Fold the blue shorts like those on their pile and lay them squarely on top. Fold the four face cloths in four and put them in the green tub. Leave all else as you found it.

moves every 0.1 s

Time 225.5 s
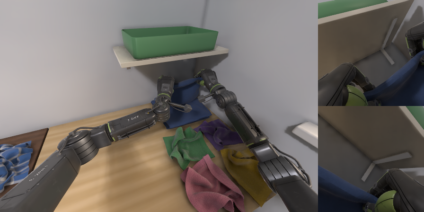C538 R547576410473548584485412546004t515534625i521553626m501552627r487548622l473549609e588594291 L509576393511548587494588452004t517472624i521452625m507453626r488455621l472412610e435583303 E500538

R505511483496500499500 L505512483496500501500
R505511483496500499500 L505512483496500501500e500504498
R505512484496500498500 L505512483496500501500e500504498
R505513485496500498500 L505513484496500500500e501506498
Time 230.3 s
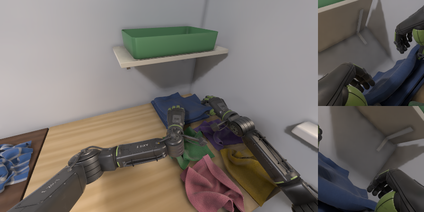C538 R559605382478571567478429567036t515521624i521572625m504573625r488573622l472575609e603605267 L520606365509571570491571430037t515479624i521427625m504427625r487427622l472425609e439597296 E500538

R505494478 L502494477e501502499
R503493481 L500493480e501502499
R501491483 L498492482e500501499
R498490484 L496489483
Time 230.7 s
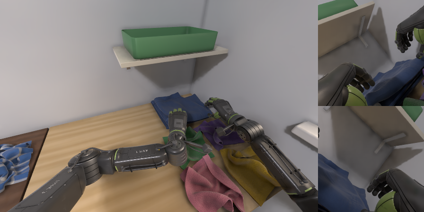C538 R560602374478571568479429567036t515521624i521572625m504573625r488573622l472575609e606605260 L521603356509570570491571430037t515479624i521427625m504427625r487427622l472425609e438598296 E500538

R496487484 L494487484
R493485484 L493485484
R490484484 L492483484
R488482484 L491481485
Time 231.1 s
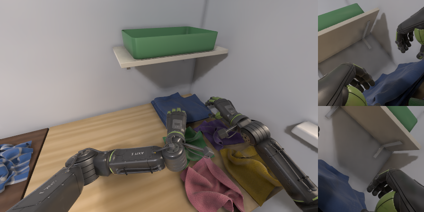C538 R558596368479571567479429567036t515521624i521572625m504573625r488573622l472575609e607606257 L518597350509571570491571430037t515479624i521427625m504427625r487427622l472425609e437598296 E500538

R485480485 L489479486
R484479486 L487478488e494492505
R486482489 L488481491e495491505
R489486493 L492486494
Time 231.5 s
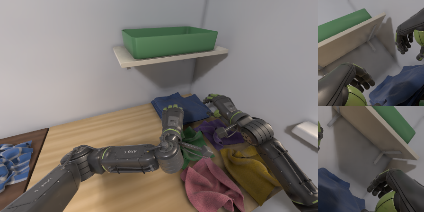C538 R552589363479571567479429567036t515521624i521572625m504573625r488573622l472575609e606607258 L514589345509571570491571430037t515479624i521427625m504427625r487427622l472425609e434595297 E500538

R493491497 L496491497
R497497498
hold
L499499499
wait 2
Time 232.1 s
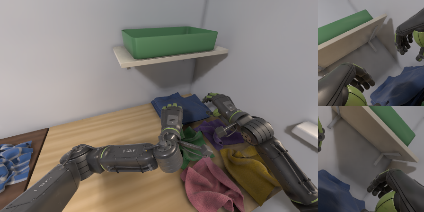C538 R551587362478571567479429567036t515521624i521572625m504573625r488573622l472575609e605607259 L513587345509571570491571430037t515479624i521427625m504427625r487427622l472425609e434595298 E500538

hold
L499500499
hold
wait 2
L499499502499502502500
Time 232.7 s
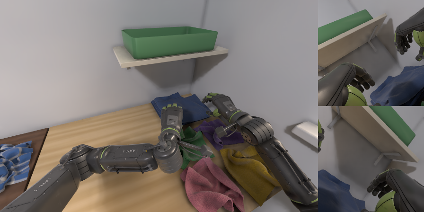C538 R551588362478571567479429567036t515521624i521572625m504573625r488573622l472575609e605607259 L513588345509571570491571430037t515479624i521427625m504427625r487427622l472425609e433595298 E500538

L500499505497505504500
L501499507495507506500
L501499509494509508500
L502499510494511508500
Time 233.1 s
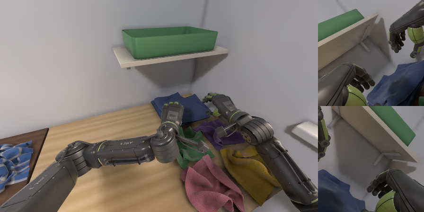C538 R551588362479571567479429567036t515521624i521572625m504573625r488573622l472575609e605607259 L514588348509576564478564427037t515479624i521427625m504427625r487427622l472425609e431591299 E500538

L502500509494511508500
L502500509494511508500
L502500509494511508500
L502501509494511508500
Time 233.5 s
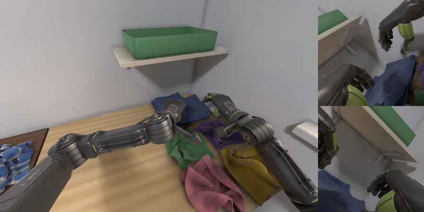C538 R551588362478571567479429567036t515521624i521572625m504573625r488573622l472575609e605607259 L515589352509583555458553426037t515479624i521427625m504427625r487427622l472425609e427585302 E500538

L502501510494511508500e495480507
L502501510493511508500
L502501509493510508500
L502502509494510508500
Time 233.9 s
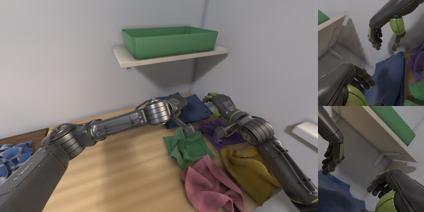C538 R551587362478571567479429567036t515521624i521572625m504573625r488573622l472575609e605607259 L516590356506589544441539430037t515479624i521427625m504427625r487427622l472425609e426577304 E500538

L502502508494511508500
L503502509495511508500
L503503509497511509500
L503505509498511509500
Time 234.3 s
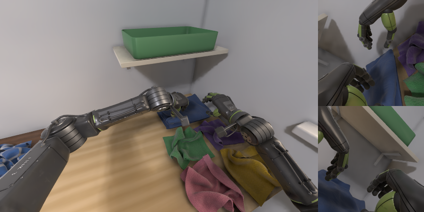C538 R551587362479571567479429567036t515521624i521572625m504573625r488573622l472575609e605607259 L518592360501593537425525438037t515479624i521427625m504427625r487427622l472425609e428570306 E500538

L504506510498511509500
L504507510497511510500
L503509508497511510500
L502511506498511510500
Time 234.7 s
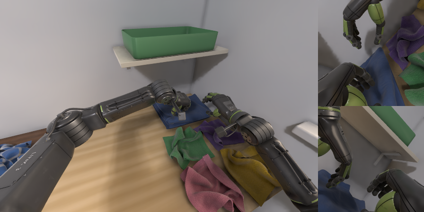C538 R551587362479571567479429567036t515521624i521572625m504573625r488573622l472575609e605607259 L519596365493594533413510451037t515479624i521427625m504427625r487427622l472425609e434566308 E500538

L501513504498510509500
L501518502499507506500
L500522500500503503500
L499522499500501501500
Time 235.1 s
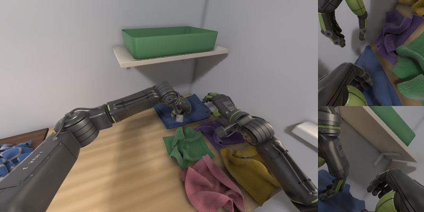C538 R551587362479571567479429567036t515521624i521572625m504573625r488573622l472575609e605607259 L520604366487594532408500461037t515479624i521427625m504427625r487427622l472425609e437567308 E500538

L499518499
L499510499t500497500i500501500r500505500l500505500
L499503499t500493499i500503500m500501500
Lt501490498i500505499m500502500
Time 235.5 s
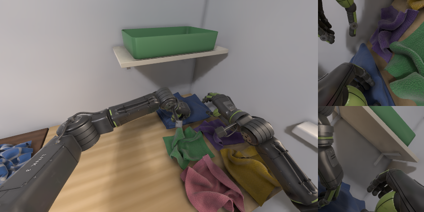C538 R551587362478571567479429567036t515521624i521572625m504573625r488573622l472575609e605607259 L520609366487594532408500461034t515477624i521428625m504427625r487431622l472428609e438570308 E500538

Lr500502500l500502500
Lt500497500i500502500m500502500r500502500l500502500
Lt500501501l500502500
L499500499t500503501r500502500l500502500
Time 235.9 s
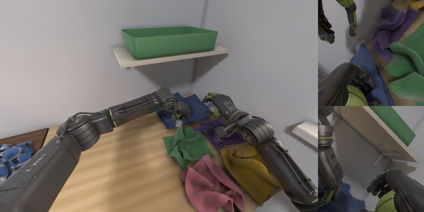C538 R551587362478571567479429567036t515521624i521572625m504573625r488573622l472575609e605607259 L520609366487594531408500461026t515472624i521432625m504429625r487434622l472431609e438570308 E500538

L499501499m500501500r500502500l500502500
L499502499t500501500l500502500
L499503499t500501500
hold
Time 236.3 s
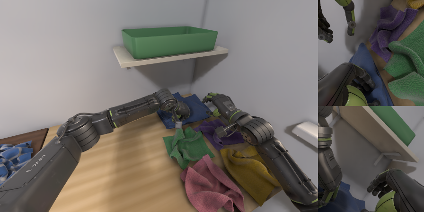C538 R551587362478571567479429567036t515521624i521572625m504573625r488573622l472575609e605607259 L520611366487594532408500461028t515473624i521432625m504430625r487435622l472433609e438571308 E500538

Li500499500
Lt500501500
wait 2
L499501499
L499502499
L499502499t500501501
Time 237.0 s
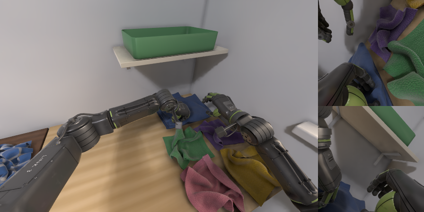C538 R551587362478571567479429567036t515521624i521572625m504573625r488573622l472575609e605607259 L520611366487594532408500461029t515474624i521431625m504430625r487435622l472433609e438571308 E500538

L498502500
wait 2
Lr500501500
hold
L499501499
L499502499
L498503499
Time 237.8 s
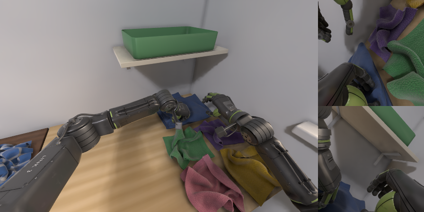C538 R551587362478571567479429567036t515521624i521572625m504573625r488573622l472575609e605607259 L520612366487594532408500461029t515474624i521431625m504430625r487436622l472433609e438572308 E500538

L498504499
hold
hold
hold
L498495499e499494501
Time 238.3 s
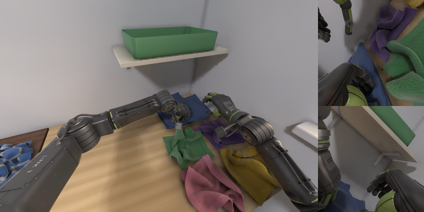C537 R551587362478571567479429567036t515521624i521572625m504573625r488573622l472575609e605607259 L520612366487594532408500461029t515474624i521431625m504430625r487436622l472433609e437572308 E500538

L498486498499501500500t500501500r500499500l500499500
L497478497500502500500t500502500i500499501m500499501r500495500l500496500
L496474495500503500500t500503500i500498501r500493500l500493500
L494481492499506499500i500498500m500499500r500494500
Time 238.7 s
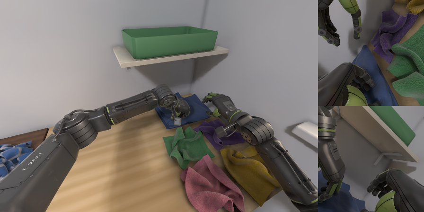C538 R551588362478571567479429567036t515521624i521572625m504573625r488573622l472575609e605607259 L519604365488594532407500464032t515476624i521430626m504429625r487432622l472430609e436567308 E500538

L492491490498509499500
L488497486496511499500
L485499483496512498500
L482499480496513498500
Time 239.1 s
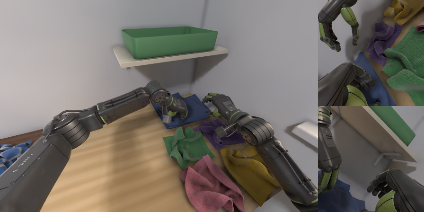C538 R551588362478571567479429567036t515521624i521572625m504573625r488573622l472575609e605607259 L515602359494596529402501479034t515477624i521429625m504429625r487429622l472426609e429568307 E500538

L482500479495513498500
L483501479495513498500
L484502480495513498500
L488503483495512499500
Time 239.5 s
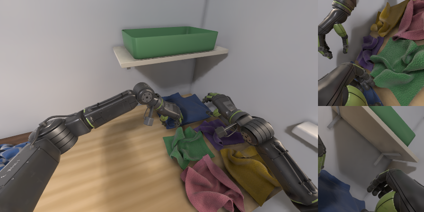C538 R551587362478571567479429567036t515521624i521572625m504573625r488573622l472575609e605607259 L508603350503597523400503498034t515477624i521429625m504429625r487429622l472426609e420572304 E500538

L492506486494512499500
L494514488493512500500
L495520489493511500500
L498520491495509500500e503509498
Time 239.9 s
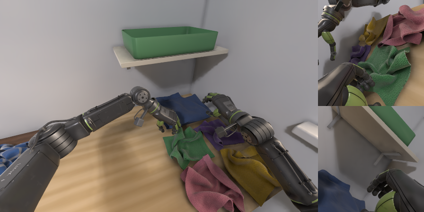C538 R551588362478571567479429567036t515521624i521572625m504573625r488573622l472575609e605607259 L506609344507599513401504516034t515477624i521429625m504429625r487429622l472426609e420576303 E500538

L499516494496506500500e503505499
L499508497
L499502498499501500500
hold
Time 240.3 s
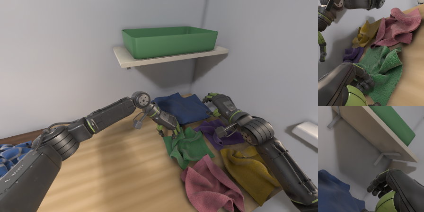C538 R551587362479571567479429567036t515521624i521572625m504573625r488573622l472575609e605607259 L506614343507599509402505522034t515477624i521429625m504429625r487429622l472426609e421577303 E500538

L499499499
hold
L499501500
L499503500
L499506499
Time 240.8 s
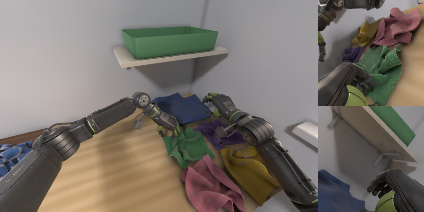C538 R551588362478571567479429567036t515521624i521572625m504573625r488573622l472575609e605607259 L506615343507599509402505522034t515477624i521429625m504429625r487429622l472426609e421578303 E500538

L499507499
L499508499
L500508499
L500506499
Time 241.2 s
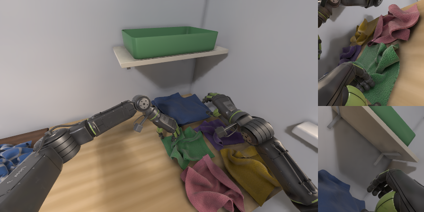C538 R551588362478571567479429567036t515521624i521572625m504573625r488573622l472575609e605607259 L506619343507599509402505522034t515477624i521429625m504429625r487429622l472426609e421580302 E500538

L500504499
hold
hold
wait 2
L499499500
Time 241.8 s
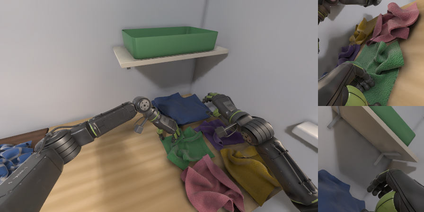C538 R551588362478571567479429567036t515521624i521572625m504573625r488573622l472575609e605607259 L506620343507599509402505522034t515478624i521429625m504429625r487429622l472426609e421580302 E500538

hold
L499500499
L499501499
L499502499
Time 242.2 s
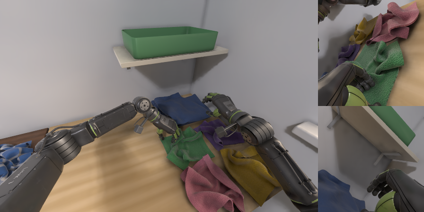C538 R551588362478571567479429567036t515521624i521572625m504573625r488573622l472575609e605607259 L506621343507599509402505522034t515477624i521429625m504429625r487429622l472426609e421580302 E500538

hold
hold
L499501499
L499502499
L499502499
L499503499
Lt500501500i501500500
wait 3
Lt500496500i500504500m500504500r500506500l501505500
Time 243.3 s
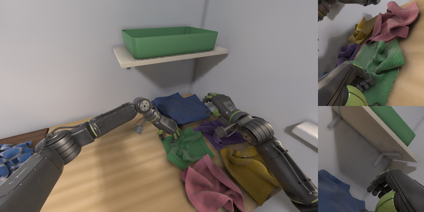C537 R551588362478571567479429567036t515521624i521572625m504573625r488573622l472575609e605607259 L506621343507599509402505521034t515478624i522429625m504429625r487429622l472426609e422581302 E500538

hold
Li500504500m500504500r500506500l500505500
Lt501496500i500505500m500504500r500506500l500505500
Lt501496500m500504500r500506500l500505500
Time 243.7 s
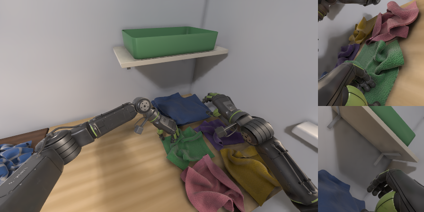C537 R551588362478571567479429567036t515521624i521572625m504573625r488573622l472575609e605607259 L506621343507599509402505521027t514475624i521433625m504433625r487436622l472432609e422581302 E500538

Li500505500m500504500r500506500l500505500
Lt501496500i500505500m500505500r500506499l500505500
Lt500495500i500505500r500506500l500505500
Li500506500m500505500r500506500l500505500
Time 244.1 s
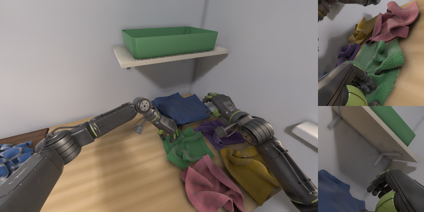C537 R551588362478571567479429567036t515521624i521572625m504573625r488573622l472575609e605607259 L506621343507599509402505521018t515472624i521438626m504439625r487443622l472439609e422581302 E500538

Lt500495500i500506500m500505500r500505500l500505500
Lt501495500i500506500m500505500r500506500l500505500
Lt501495500i500507499m500505500r500506500l500505500
Lt501495500i500507499m500505500l500505500
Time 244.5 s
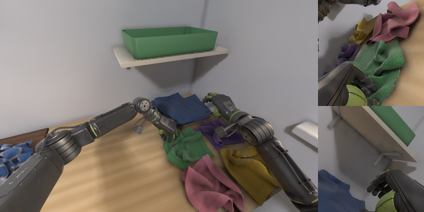C537 R551588362478571567479429567036t515521624i521572625m504573625r488573622l472575609e605607259 L506621343508599509403506522008t515466624i522443626m504444625r487450622l472445609e421581302 E500538

Lt500495500i499507499m500505500l500505500
Lt500494500m500505500l501505500
Lt500496499i499501499m500506499
Lt500495499i500503499m500503499
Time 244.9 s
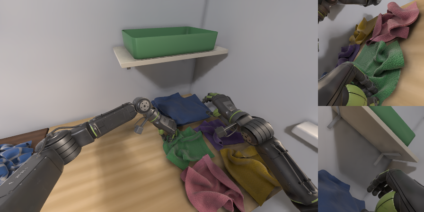C537 R551587362478571567479429567036t515521624i521572625m504573625r488573622l472575609e605607259 L506621343508599509403506522004t515466625i521446626m504447627r487453622l472451609e421581302 E500538

Lt502484495i500509497m500506497
Lt503473490i499516495m500508496
Lt504466485i498519492m501510494
Li498519492
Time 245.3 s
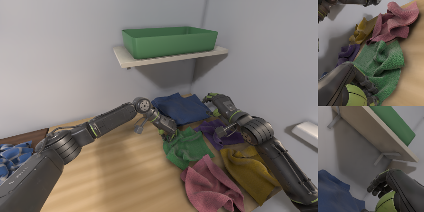C537 R551588362478571567479429567036t515521624i521572625m504573625r488573622l472575609e605607259 L506621343508599509403506522002t515465625i522448626m504448626r487453622l473451609e422581302 E500538

Lt504466484m501511494
hold
hold
L498503500
Lt505467485
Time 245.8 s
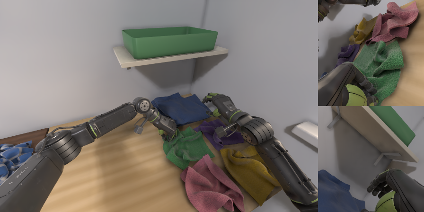C537 R551588362478571567479429567036t515521624i521572625m504573625r488573622l472575609e605607259 L506621343508599509403506522001t513464625i518447626m503448626r487453622l473451609e421581302 E500538

hold
hold
hold
L498503500
hold
L497503500
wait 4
L497499499500499500500
L497494499500498500500
L497487498500497500500
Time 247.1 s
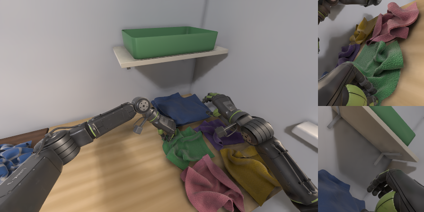C538 R551588362478571567479429567036t515521624i521572625m504573625r488573622l472575609e605607259 L505620343508599509402506521001t513464625i518447626m503448626r487453622l473451609e420581301 E500538

L497481496500496500500
L497480494500496500500
L497481494500495500500
L496482494500494499500
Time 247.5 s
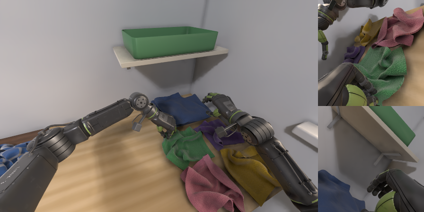C538 R551587362478571567479429567036t515521624i521572625m504573625r488573622l472575609e605607259 L504612341507599509401506514001t513464625i518447626m503448626r487453622l473451609e417577301 E500538

L495482492500494499500
L494483490500494499500
L493483489500493499500
L492484488500493499500
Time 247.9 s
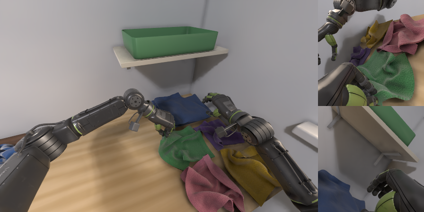C538 R551588362478571567479429567036t515521624i521572625m504573625r488573622l472575609e605607259 L502605337508599510400507504001t513464625i518447626m503448626r487453622l473451609e412575300 E500538

L492485488500494499500e486492496
L493488489500495499500e488494496
L495492491499496499500e491495497
L497496495e497498499
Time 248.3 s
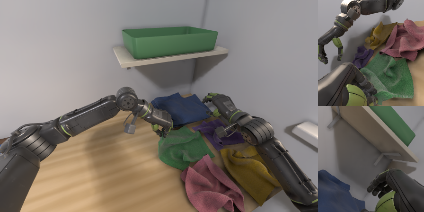C538 R551587362478571567479429567036t515521624i521572625m504573625r488573622l472575609e605607259 L500600333508599511400509496001t513464625i518447626m503448626r487453622l473451609e407572298 E500538

hold
hold
hold
hold
L493499497500499499500
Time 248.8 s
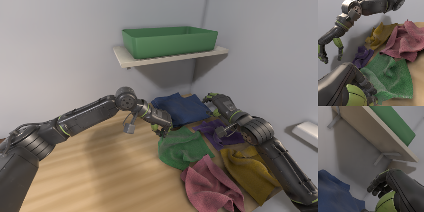C538 R551587362479571567479429567036t515521624i521572625m504573625r488573622l472575609e605607259 L500600333508599510400509496001t512464625i518447626m503448626r487453622l473451609e407572298 E500538

L487500496500498499500
L479502495500497498500
L474502495500497498500
L472502495499496498500
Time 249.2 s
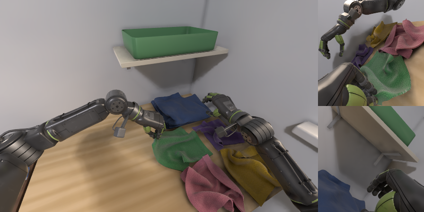C538 R551587362478571567479429567036t515521624i521572625m504573625r488573622l472575609e605607259 L492601331510599511401511492001t512464625i518447626m503448626r487453622l473451609e399574293 E500538

L472503495499496498500
L472504496499497498500
L472504497499497498500
L473504498500497498500
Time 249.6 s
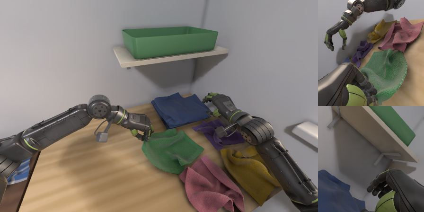C538 R551587362478571567478429567036t515521624i521572625m504573625r488573622l472575609e606607259 L480603329513599510402514487001t512464625i518447626m503448626r487453622l473451609e389575284 E500538

L473504498499497499500
L472505499499497499500
L472504500499497499500
L473505501499496499500
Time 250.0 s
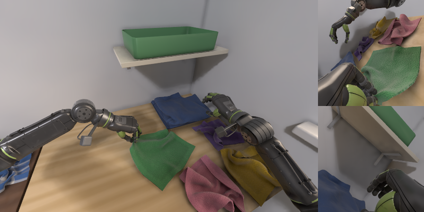C538 R551587362478571567478429567036t515521624i521572625m504573625r488573622l472575609e606607259 L468605329514598510403516482001t512464625i518447626m503448626r487453622l473451609e382575275 E500538

L473505502499496499500e486495482
L473505502499497499500e487494483
L473505502499497500500
L478504502500497500500
